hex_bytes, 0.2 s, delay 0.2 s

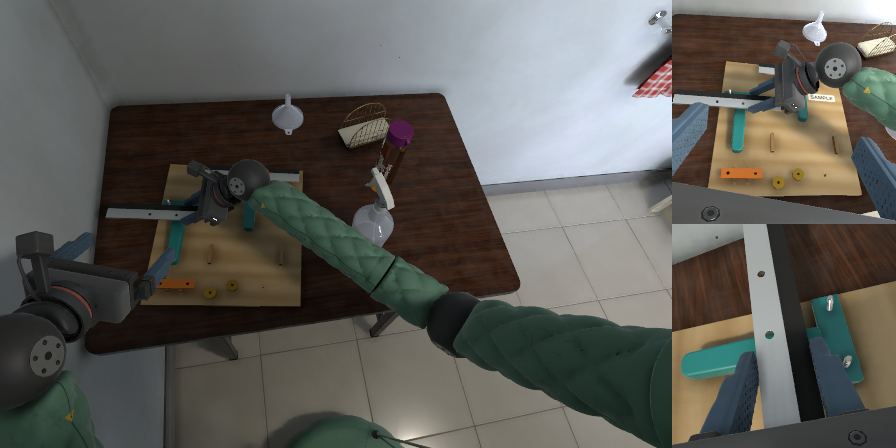R -252 829 454, -73 68 -2, -2 0 100, 39. L -239 541 228, 12 57 82, 99 0 -14, 110. Base. Camera 906, 11 88 47, 99 -12 0

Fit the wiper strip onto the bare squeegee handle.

764905805800800800FEF80580480B800800800000800800800
